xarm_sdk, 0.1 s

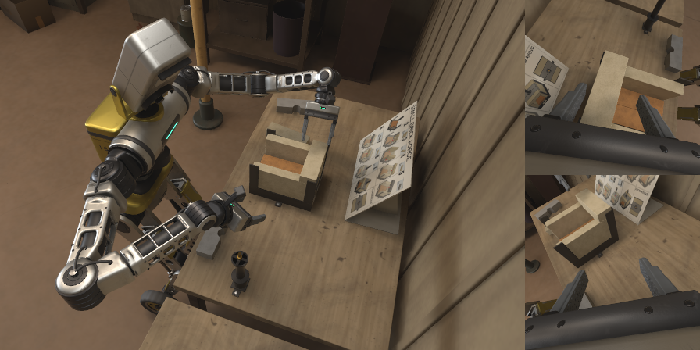R 400 -128 272, 40 68 -61, 87 -50 0, 79. L 521 227 243, 4 -68 -73, -100 -6 0, 77. Base. Camera 583 -723 1193, -16 61 -78, 96 29 3
right.set_servo_cartesian([400.4, -127.5, 271.5, 179.8, -52.1, 60.1])
right.set_gripper_position(610)
left.set_servo_cartesian([520.6, 226.9, 243.3, -180.0, -42.8, -86.8])
left.set_gripper_position(596)
base.move(0.0, 0.0, 0.0)

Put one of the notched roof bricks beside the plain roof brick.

right.set_servo_cartesian([366.3, -130.9, 252.5, 179.8, -52.1, 68.6])
right.set_gripper_position(641)
left.set_servo_cartesian([504.4, 261.4, 259.2, -180.3, -43.8, -77.6])
